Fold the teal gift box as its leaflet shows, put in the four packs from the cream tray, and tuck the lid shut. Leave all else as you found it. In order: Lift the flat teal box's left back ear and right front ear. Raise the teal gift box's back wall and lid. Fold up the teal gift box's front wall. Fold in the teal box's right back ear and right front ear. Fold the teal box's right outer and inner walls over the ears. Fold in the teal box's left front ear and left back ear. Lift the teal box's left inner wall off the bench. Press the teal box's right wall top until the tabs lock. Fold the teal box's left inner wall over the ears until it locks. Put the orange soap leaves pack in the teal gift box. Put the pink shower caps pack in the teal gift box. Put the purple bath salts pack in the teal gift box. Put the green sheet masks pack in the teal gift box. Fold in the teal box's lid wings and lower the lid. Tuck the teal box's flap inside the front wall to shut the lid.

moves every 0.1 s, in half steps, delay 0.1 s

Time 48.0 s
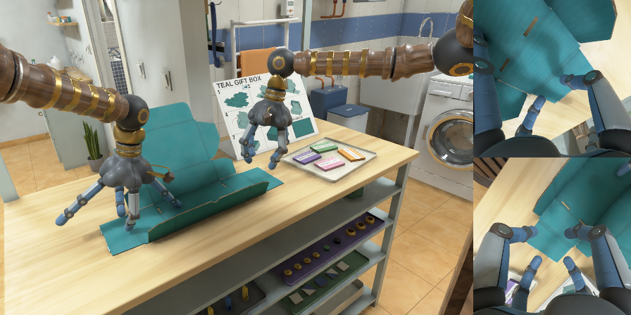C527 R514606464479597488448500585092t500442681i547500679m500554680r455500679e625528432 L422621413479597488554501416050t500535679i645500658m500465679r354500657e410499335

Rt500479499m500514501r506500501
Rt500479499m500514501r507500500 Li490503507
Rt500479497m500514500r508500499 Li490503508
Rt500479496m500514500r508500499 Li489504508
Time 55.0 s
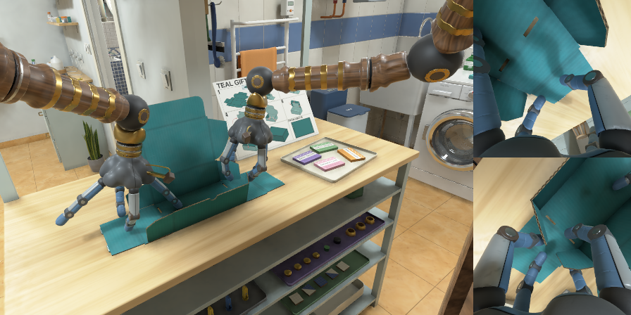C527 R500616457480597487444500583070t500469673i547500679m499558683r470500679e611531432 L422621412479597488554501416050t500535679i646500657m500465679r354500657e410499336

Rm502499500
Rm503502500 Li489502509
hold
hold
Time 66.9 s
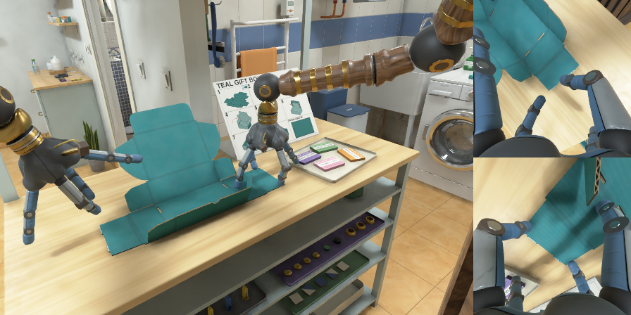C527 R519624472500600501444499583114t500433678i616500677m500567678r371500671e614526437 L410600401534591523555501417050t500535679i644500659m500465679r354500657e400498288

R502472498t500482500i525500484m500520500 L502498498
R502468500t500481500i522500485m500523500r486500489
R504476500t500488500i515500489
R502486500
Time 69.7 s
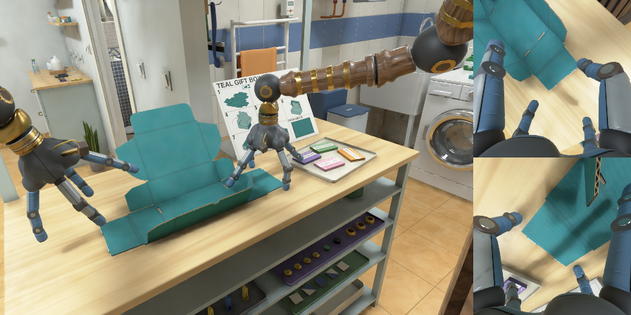C527 R519625471500600501445499583157t500411679i646500658m500588679r357500660e615526436 L409600401534591523555501417125t500582683i620500676m500438684r377500673e400498288

Rt500499500 Lt500521494i486500506m500486500r514500506
Lt500521493i486500505m500486499r514500505
Rt500499501m500503500 Lt500521491i486500504m500486498r514500504
Lt500520490i485500504m500486498r514500504
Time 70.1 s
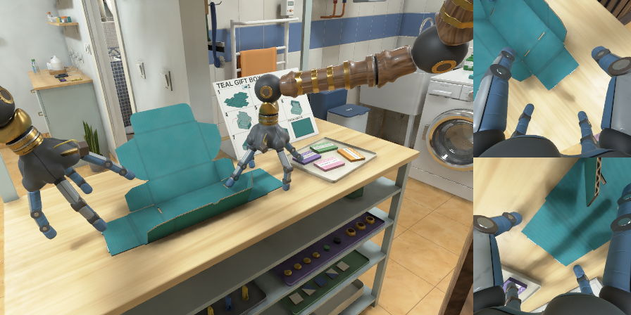C527 R519625471500600501445499583157t500411678i646500658m500588679r357500660e615526436 L409600401534591523555501417171t500611676i603500684m500420684r394500681e400498288

Lt500516491i485500503m500486497r514500503
L504500500t500511494i485500503m500486497r514500503
Lt500507495i485500502m500486496r515500502
Lt500506496i485500501m500486496r515500502
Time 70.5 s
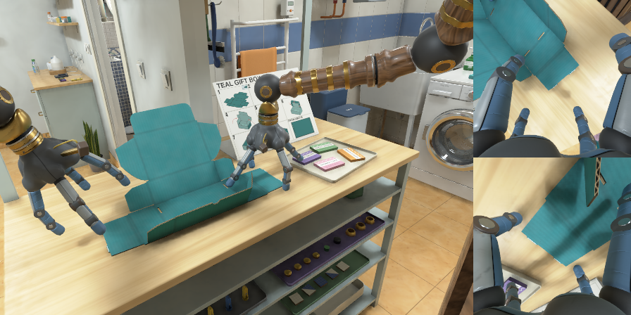C527 R519625471500600501445499583157t500412679i646500658m500588679r357500660e615526436 L410600401534591523555501417195t500634664i584500688m500403681r412500685e400498288

Lt500506496i485500501m500486495r515500501
Lt500504496i485500500m500486494r515500500
Rm501504500 Lt500503497i487500500m500489495r513500500
Rt500498500 Lt500500499i504500499m500493497r511500499
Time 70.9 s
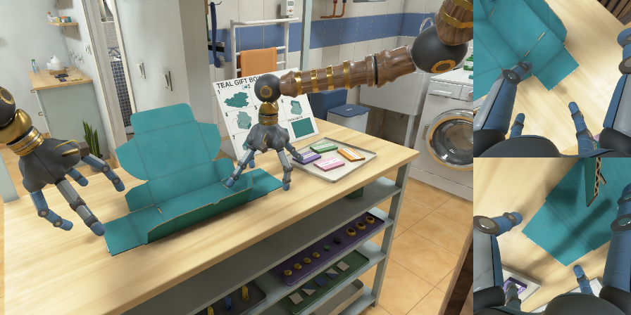C527 R519625471500600501445499583157t500412679i646500658m500588679r357500660e615526436 L410600401534591523555501417195t500641659i565500690m500385676r431500687e400498288

Li493500499r508500499
Lr506500499
Li490500499r505500498
Li493500499
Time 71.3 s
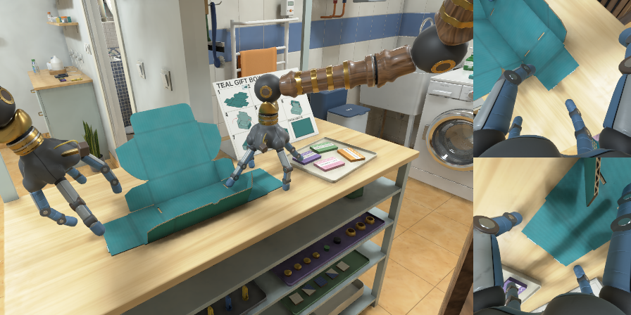C527 R519625471500600501445499583158t500411679i646500658m500589679r357500660e615526436 L410600401534591523555501417195t500641658i557500689m500378673r442500686e400498288

Li495500499r504500498
Li496500498r504500498
Rm500502500 Li497500498r504500498
Li496500498r504500498
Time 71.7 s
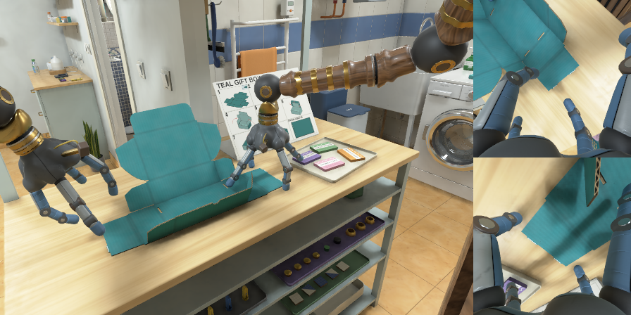C527 R519625471500600501445499583158t500411679i646500658m500589679r357500660e615526436 L410600401534591523555501417195t500641658i548500686m500378673r450500682e400498288

Li495500498r504500498
Li495500498r504500498
Li495500498r504500498
Li496500498
Li496500498r501500499
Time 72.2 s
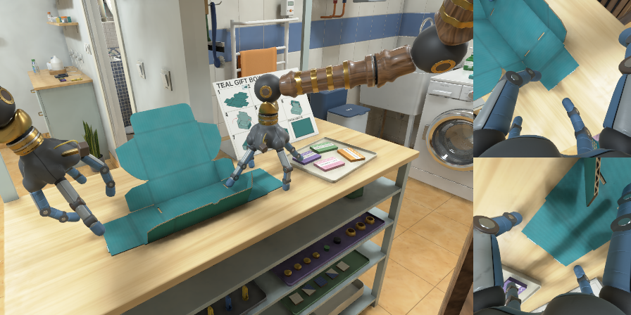C527 R519625471500600501445499583158t500411679i646500658m500589679r357500660e615526436 L410600401534591523555501417195t500641658i542500684m500378673r455500679e400498288

Li496500498
Li496500498
Rm500501499 Li496500498
Li497500498
Li498500498
hold
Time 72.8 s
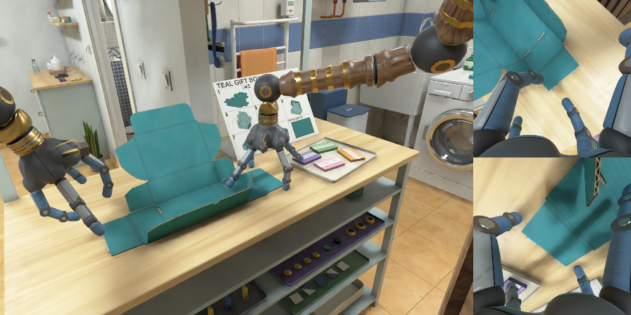C527 R519625471500600500445500583159t500411679i646500658m500590678r357500660e614526436 L410600401534591523555501417195t500641658i535500680m500378673r455500679e400498288

Rm499501501
hold
Rm499500501
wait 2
Rt500505500m500494501r497500497 L511516511507500489500
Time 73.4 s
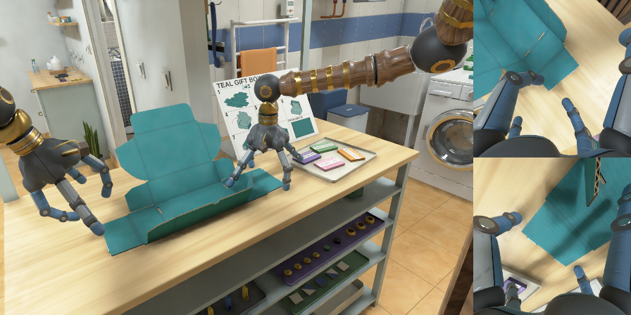C527 R519625471500600500445500583159t500411679i646500658m500589679r357500660e614526436 L410600401534591523555501417195t500641658i535500679m500378673r455500679e400498288

Rt500511500m500488500 L523532519515500476500
Rt500512500m500487500 L527540523519500472500
Rm500487500 L525540523519500474500
Rt500507500m500486501 L529538525517500476500
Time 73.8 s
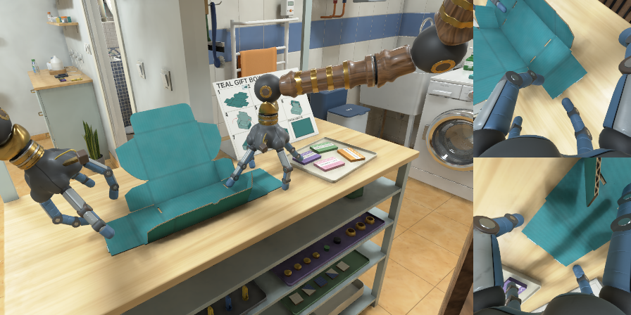C527 R519625471500600500445500583145t500418679i646500658m500583678r357500661e614526436 L414606405549581532555500417195t500641658i535500679m500378673r455500679e408511290

Rt500506500m500486501 L536534528515500478500e537546538
Rt500507500m500487501 L549528534512500484500e531536541
Rt500508500m500487500 L559522541509500489500e531532537
Rt500509500 L563516541e522524532
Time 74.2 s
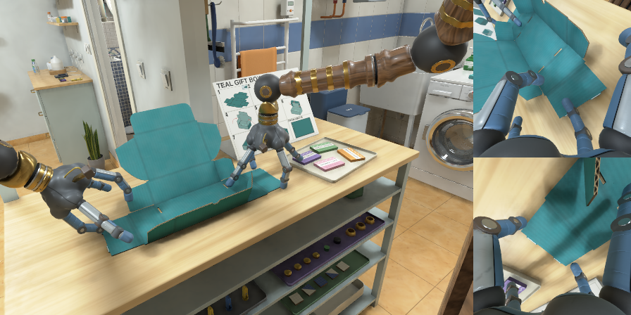C527 R519624471500600501445499583132t500423678i646500658m500575679r357500661e615526436 L423613412561569539554500416195t500641658i535500679m500378673r455500679e416520298

Rt500510500m500495500 L561508539502498498500e515514526
Rt500499500m500495500 L552502534
L546500527500500502500
L539500519500500504500
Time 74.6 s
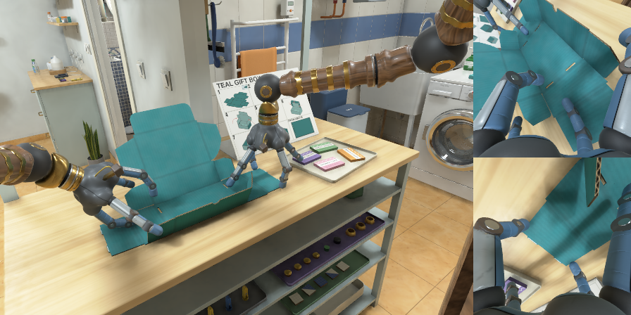C527 R519624471500600501445499583125t500427679i646500658m500572678r357500661e615526436 L435615420562567540555499416195t500641658i535500679m500378673r455500679e418522301

Rm500495501 L536498514498500504500
Rm500495501 L531498504498500504500
L526500495498500504500m501499500
L523502489497500504500m503500500e494494497
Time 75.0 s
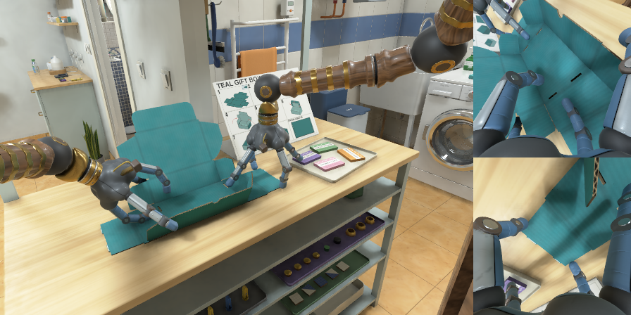C527 R519625471500600501445499583126t500425678i646500658m500570678r357500661e615526436 L442616423560569540555500416195t500641658i535500679m499378673r455500679e419523302

L519502492e492492501
L513506494498502502500m504502501e499498506
Rt500505501m500493500r497500497 L510512497m504504502r499501501
Rt500507500i498500502m500491499r499500499 Lm503506503
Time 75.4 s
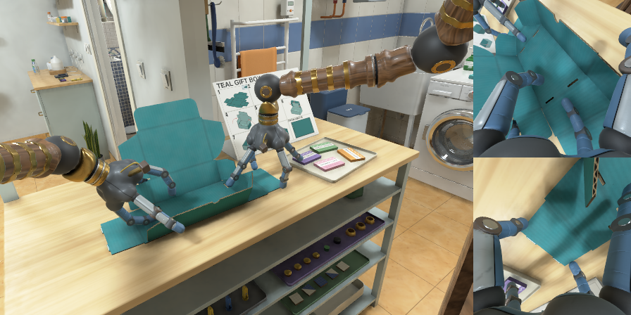C527 R519625471500600501445499583126t500425678i646500658m500571679r357500661e615526436 L445616421558571539556500417195t500641658i535500679m500376672r457499678e418522300

Rt500508500i496500503m500490499r501500500 L506506499500502500500m501507504r494502502
Rt500509499i495500504m500488499r501500501
Rt500510499i496500503m500487499
R502504498t500511499i493500505m500486499r499500499
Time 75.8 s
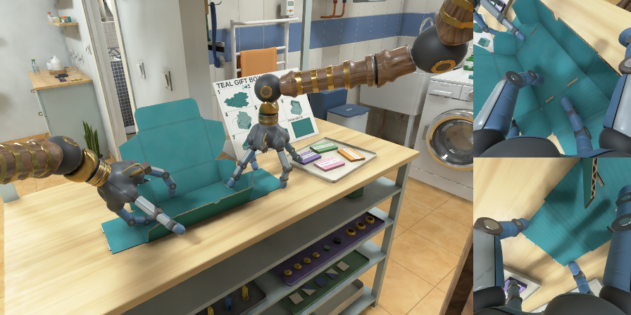C527 R520624471500600501445499583121t500427678i642500661m500568678r362500664e615526436 L445617422557572539556501417195t500641658i535500679m502378673r459500679e418522300

R502498496t500510500i492500506m500485499r501500500
R502488496t500508500i493500505m500485499r502500501
R502480496500502500500t500509499i494500504m500484498r505500504
R500476496t500511498i494500504m501483497r508500506
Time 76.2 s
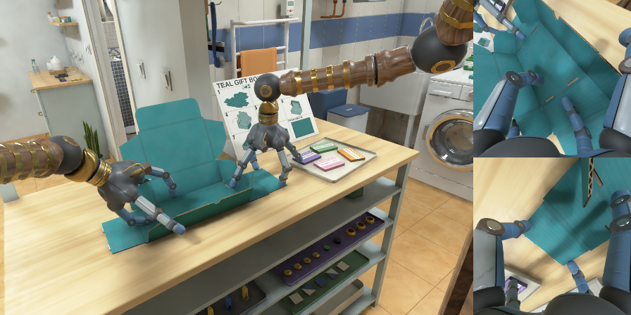C527 R520624470500600500445500583114t500431679i634500667m499565678r362500664e615526436 L445617422557572539556501417195t500641658i535500679m503379674r459501679e418522300

R498476496i493500504m500482497
R498472496t500513498i492500505m500481496r505500504
R495464495t500512499i492500505m501482497r505500503e498486514
R493460493i492500504m501483497
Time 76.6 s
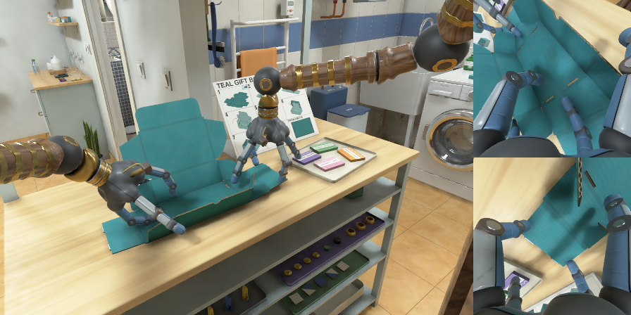C527 R519618470500600501445499584114t500431678i626500672m499565679r370500670e616526437 L445617422557572539556501417195t500641658i535500679m502379674r459501679e418522300

R493474495t500511499m501484497
R498490496r504500502 Lm497497498r494498501
Rt500510499i497500501m501486498r505500502 Lm495496497r491497501
Rr505500502 Lm494496497r490496501
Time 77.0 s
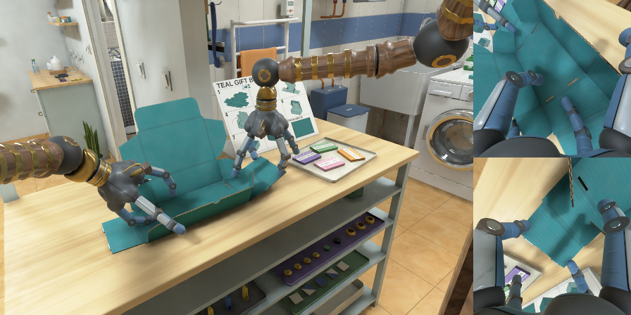C527 R518613469500600501445500584114t500431679i618500676m499564679r376500673e616524439 L445617422557572539556501417195t500641658i535500679m500377672r459500678e418522300

Rm501487498r505500502
Rt500509499r506500503 Lm499501500r488497502
Lm504505503r487498503
R496492497
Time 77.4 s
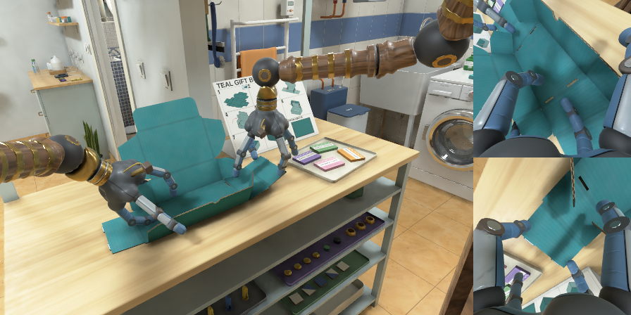C527 R518613469500600501445500584114t500431679i616500677m499564679r383500676e616524439 L446617422557573538555500417195t500641658i535500679m496375670r457499678e418522301

R487472490m501488498 L502506498
R480454484 Lm504503502r497502501
R475450481m501487498 Lm505504503
R471454479t500514498i501500500m501481496r499500499 Lr495503502
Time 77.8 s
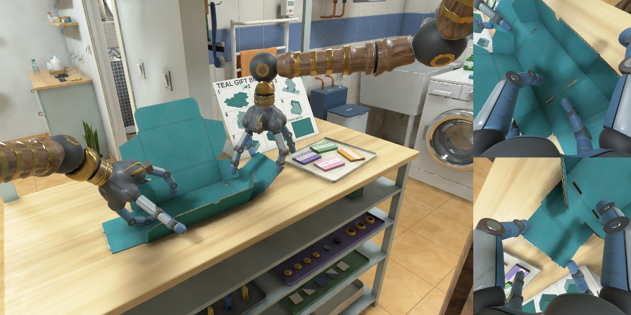C527 R516608468500600500445500584114t500431679i616500677m499565679r385500677e615523440 L445617422557573538556500417195t500641658i535500679m500377672r457499678e418522300

R469458478t500522496m501469492r498500499 Lm503505503r491503503
R472464481t500524495m502466491r499500499e476490515 Lm500505503r488502503
R478476485t500525495i499500500 Lm497505502r487501502
R489488491r501500500
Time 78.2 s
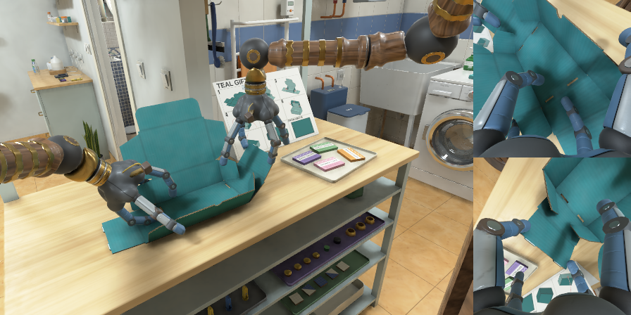C527 R510599463501600500445500584114t500430679i617500676m498564679r384500677e611521442 L445617422557572539556501417195t500641658i535500679m503379674r458501679e418522300

R500498498m502466490
R511508505
R522520511t500522495m502470492
R528530517t500520496m502473493
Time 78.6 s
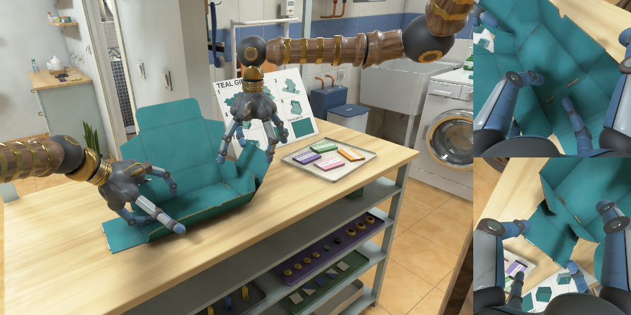C527 R510599464501600500445500584114t500431679i616500677m498564679r385500677e612522442 L445617422557572539555501417195t500641658i535500679m500380674r457501679e418522300

R530538518t500524495m501468491
R526534515m501466491
R515518508t500525495
hold
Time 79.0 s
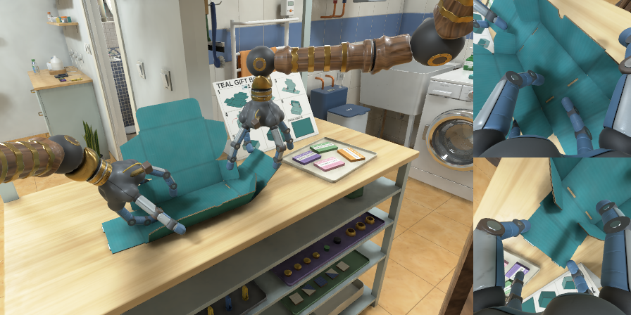C527 R515606467500600500445500584114t500431679i616500677m499564679r385500677e615523440 L445617422557572539555501417195t500641658i535500679m500380674r457501679e418522300

Rm501466490
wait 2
Rt500524495
Rt500518497i505500498m501475494r494500498
Rt500502500i518500490m501497500r485500492
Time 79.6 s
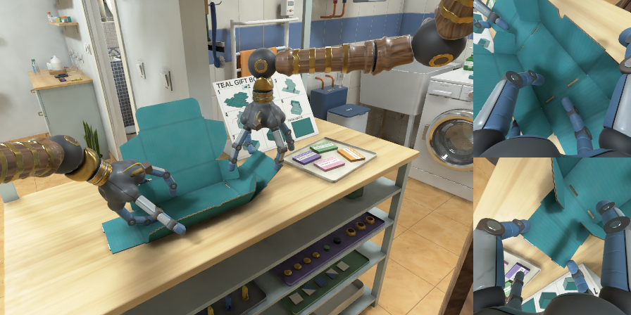C527 R515607467500600500446500584114t500430679i616500677m499564679r384500677e615523439 L445617422557572539555501417195t500641658i535500679m500380674r457501679e418522300

Rt500488500i527500483m501517500r478500487
Rt500484500i520500487m501521500r484500490
Rt500486499i513500490m500520499r486500490
Rt500495499i506500495m500509499r490500492
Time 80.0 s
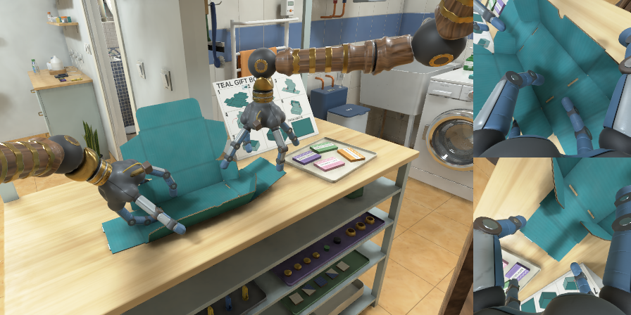C527 R515607467500600500446500584143t500417679i641500661m500580679r363500665e615523439 L445617422557572539555501417195t500641658i535500679m500380674r457501679e418522300

Rm500502500
hold
hold
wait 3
R513490505
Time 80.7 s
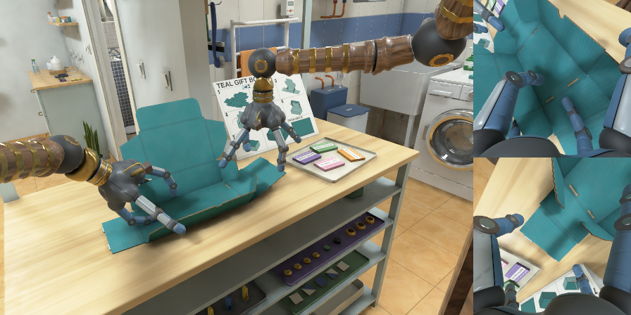C527 R515607467500600500445500584150t500415679i646500658m500585679r354500658e615523439 L445617422557572539555501417195t500641658i535500679m500380674r457501679e418522300

R526480515e519486510
R548478530e535480510
R568482542e547480504
R581494551e552484498
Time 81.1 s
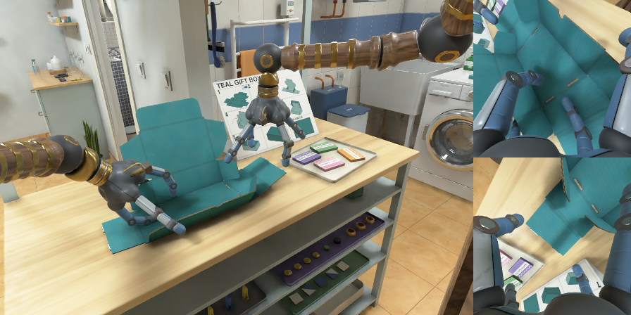C527 R521603471500600501445499584150t500415679i646500658m500585679r354500658e621521440 L445617422557572539555501417195t500641658i535500679m500380674r457501679e418522300

R585508554e550486496
R585516552500500498500e544486495
R585516554502500496500e536484498
R583514554505500493500e531482502
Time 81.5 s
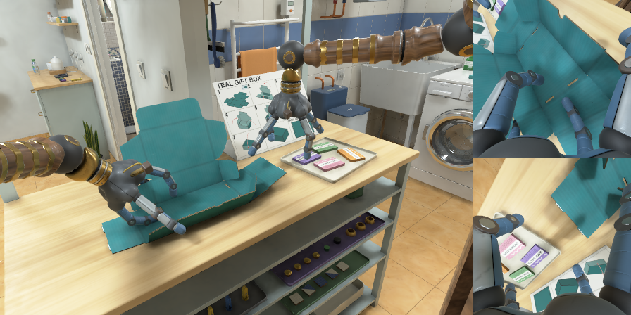C527 R542605484501600501445500584150t500415679i646500658m500585679r354500658e635517439 L445617422557573539555501417195t500641658i535500679m500380674r457501679e418522300

R583516550507500489500e525484503
R570532542508502487500e508492503
R552548532510502487500e493500505
R528538517507500489500e486504504
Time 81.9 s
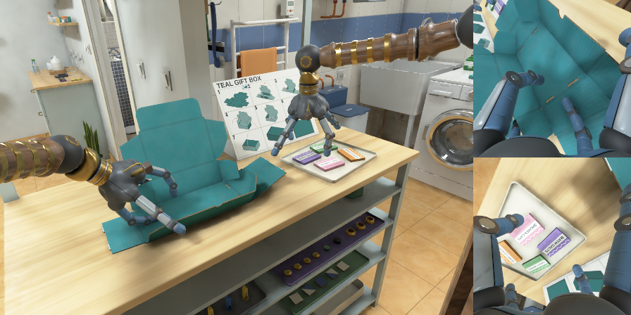C527 R557610494507600505445500584150t500415679i646500658m500585679r354500658e639514438 L445617422557573539555501417195t500641658i535500679m500380674r457501679e418522300

R509514505e490502503
hold
R500496496
R500498496
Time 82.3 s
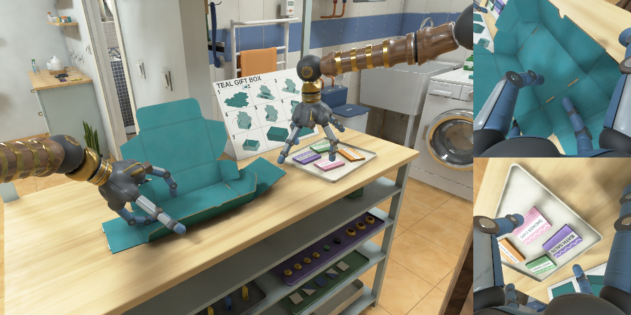C527 R561615497512599507445500584150t500415679i646500658m500585679r354500658e638515439 L445617422557573539555501417195t500641658i535500679m500380674r457501679e418522300

R492512487502500498500
R483526474505502495500
R474522469503502496500
R468508472
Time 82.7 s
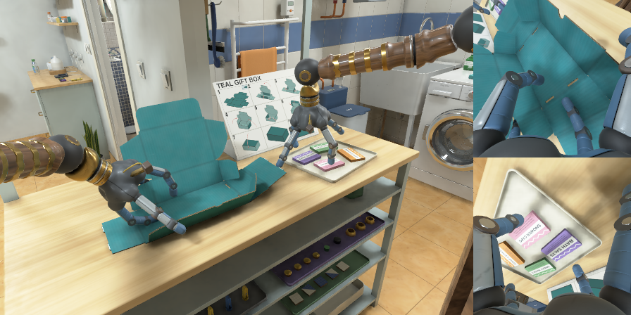C527 R560618494514599509446500584150t500415679i646500658m500585679r354500658e636517438 L445617422557573539555501417195t500641658i535500679m500380674r457501679e418522300

R467496476495500507500
R469486478490500515500
R469482478489500522500e509504491
R465484474487500522500e507506491
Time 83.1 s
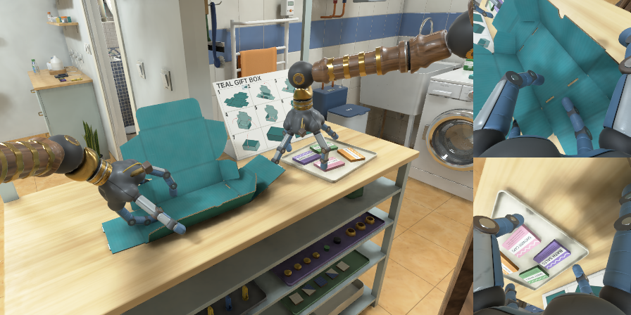C527 R552618489509599505446500584150t500415679i646500658m500585679r354500658e634519436 L445617422557573539555501417195t500641658i535500679m500380674r457501679e418522300

R460488471488500518500e495510493
R454492469492500513500e485512494
R452496470e476512499
R452500468498500502500i501500499e470512502
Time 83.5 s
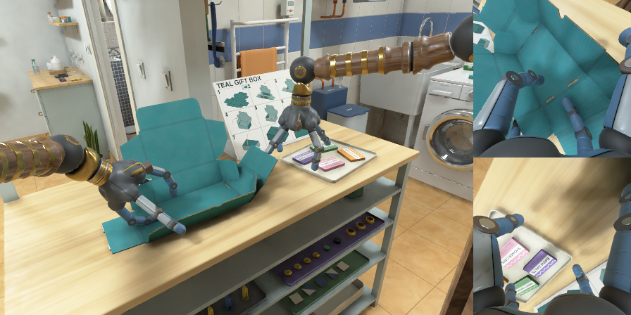C527 R543615483496600497446500584150t500415679i645500658m500585679r354500658e634521434 L445617422557573539555501417195t500641658i535500679m500380674r456501679e418522300

R451502466500500500500e466510504
R454502467502500498500
R467502476504500498500i504500497
R480500484504500498500
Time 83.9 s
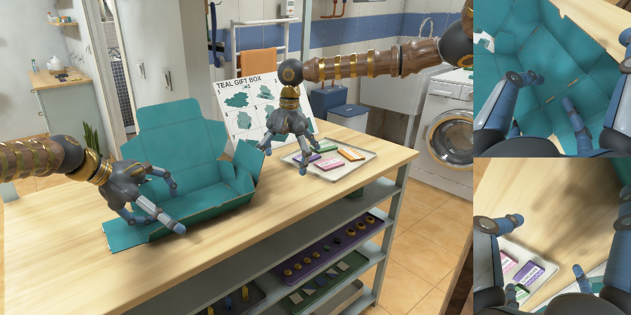C527 R533616476496600497447500585150t500415679i644500659m500585679r354500658e628523435 L445617422557573539555501417195t500641658i535500679m500380674r457501679e418522300

R500496496502500498500i504500497
R519492510502498496500i504500496
R546490527i504500496
R568490542502500498500i503500497e535480506
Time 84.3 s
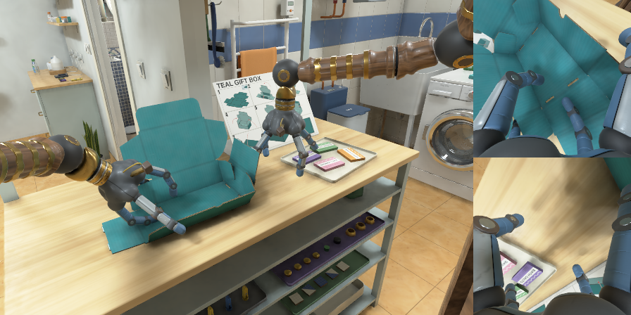C527 R532615476498600499446500584150t500415679i645500658m500585679r354500658e627523435 L445617422557573539555501417195t500641658i535500679m500380674r457501679e418522300

R583494552502502498500e543476505
R587500554502500498500e540480501
R561502537i499500501e524488501
Ri498500502
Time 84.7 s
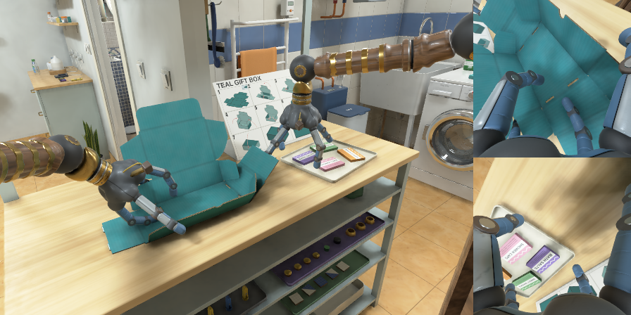C527 R549615487500600500446500584150t500415679i648500655m500585679r354500658e637519435 L445617422557573539555501417195t500641658i535500679m500380674r457501679e418522300

hold
hold
R500498498
hold
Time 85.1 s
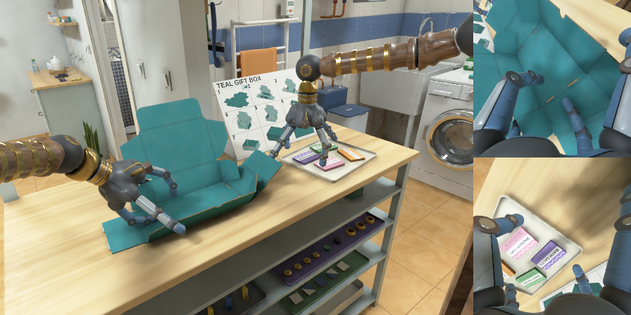C527 R552615488500600500446500584150t500415679i646500657m500585679r354500658e638519435 L445617422557573539555501417195t500641658i535500679m500380674r456501679e418522300

Rt500499500i499500501m500501500r501500500
Rt500494502i492500507m500506501r507500506
Rt500487502i480500514m500515501r519500514
Rt500482501i470500518m500520500r529500518
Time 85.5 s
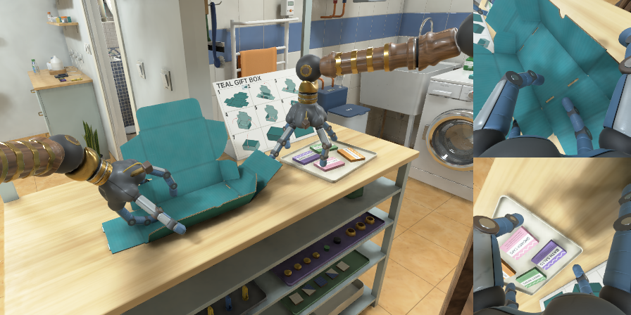C527 R552615489500600500446500584154t500413679i644500659m500587679r357500659e638519435 L445617422557573539555501417195t500641658i535500679m500380674r456501679e418522300

Rt500485499i472500514m500517499r528500515
Rt500490499m500510499
Rt500493499
Rt500496499i498500501
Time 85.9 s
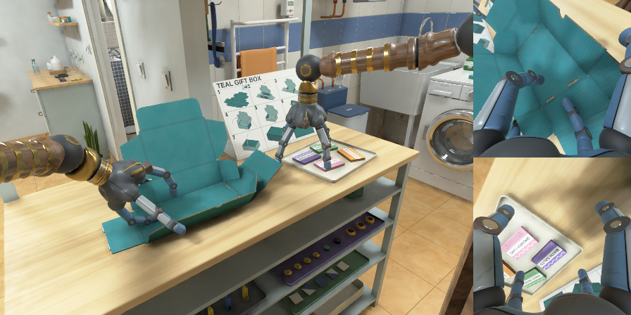C527 R552615489500600500446500584195t500392679i611500678m500610679r389500678e638519435 L445617422557573539555501417195t500641658i535500679m500380674r456501679e418522300

Rt500499500
Rt500498498i496500500m500498499r501500499
Rt500519506i486500504m500486504r514500504
Rt500522507i486500504m500486504r514500504
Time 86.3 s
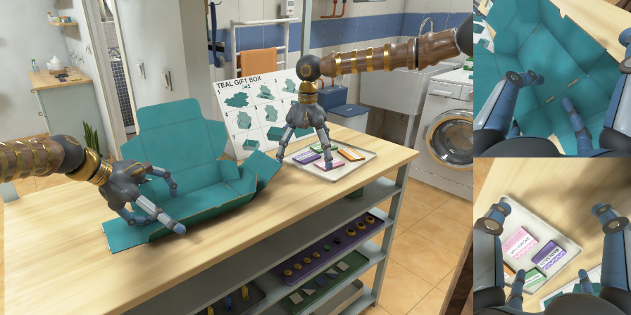C527 R552615489500600500446500584192t500393680i604500680m500605680r394500680e638519435 L445617422557573539555501417195t500641658i535500679m500380674r456501679e418522300

Rt500522506i486500504m500486504r514500504
Rt500522504i486500503m500486503r514500503
Rt500519502i486500502m500486502r514500502
Rt500515501i486500502m500486502r514500502
